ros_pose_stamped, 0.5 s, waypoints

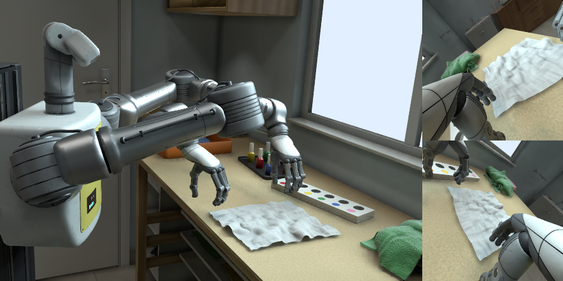R 408 155 55, 0 0 -100, 84 -55 0, 62, tips 12 12 134, 25 90 135, 6 90 135, -12 91 131. L 635 272 54, 0 0 -100, -41 91 0, 62, tips 12 -12 134, 25 -90 135, 7 -90 135, -11 -91 131. Base. Camera 352 -1014 517, 5 97 -25, 100 -3 5
right_pose: {position: {x: 0.4077, y: 0.1552, z: 0.0552}, orientation: {x: 0.879, y: 0.476, z: 0.001, w: 0.001}}
right_gripper: {position: 0.0621}
right_thumb: {thumb_x: 0.0122, thumb_y: 0.0119, thumb_z: 0.1339}
right_index: {index_x: 0.0247, index_y: 0.0903, index_z: 0.1352}
right_middle: {middle_x: 0.0063, middle_y: 0.0900, middle_z: 0.1353}
right_ring: {ring_x: -0.0116, ring_y: 0.0909, ring_z: 0.1312}
left_pose: {position: {x: 0.6349, y: 0.2725, z: 0.0540}, orientation: {x: 0.209, y: -0.978, z: 0.001, w: 0.001}}
left_gripper: {position: 0.0619}
left_thumb: {thumb_x: 0.0122, thumb_y: -0.0118, thumb_z: 0.1342}
left_index: {index_x: 0.0246, index_y: -0.0901, index_z: 0.1352}
left_middle: {middle_x: 0.0065, middle_y: -0.0898, middle_z: 0.1353}
left_ring: {ring_x: -0.0114, ring_y: -0.0905, ring_z: 0.1312}
base: {forward: 0.0000, left: 0.0000, turn_left: 0.000}

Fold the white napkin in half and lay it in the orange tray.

right_pose: {position: {x: 0.4869, y: 0.0692, z: 0.0744}, orientation: {x: 0.776, y: 0.631, z: 0.000, w: -0.003}}
right_gripper: {position: 0.0749}
right_thumb: {thumb_x: 0.0108, thumb_y: 0.0051, thumb_z: 0.1339}
right_index: {index_x: 0.0247, index_y: 0.0966, index_z: 0.1352}
right_middle: {middle_x: 0.0063, middle_y: 0.0970, middle_z: 0.1353}
right_ring: {ring_x: -0.0116, ring_y: 0.0973, ring_z: 0.1312}
left_pose: {position: {x: 0.5991, y: 0.2702, z: 0.0729}, orientation: {x: 0.485, y: -0.875, z: -0.001, w: 0.003}}
left_gripper: {position: 0.0750}
left_thumb: {thumb_x: 0.0108, thumb_y: -0.0051, thumb_z: 0.1343}
left_index: {index_x: 0.0246, index_y: -0.0967, index_z: 0.1352}
left_middle: {middle_x: 0.0066, middle_y: -0.0966, middle_z: 0.1353}
left_ring: {ring_x: -0.0115, ring_y: -0.0975, ring_z: 0.1312}
